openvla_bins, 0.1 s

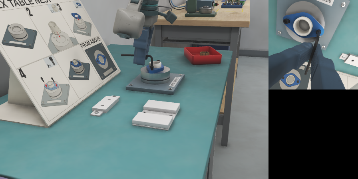R 16 -85 848, -10 90 43, -32 38 -87, 3. Camera 297, -2 -94 -35

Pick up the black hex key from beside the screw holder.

129 127 130 128 145 134 0
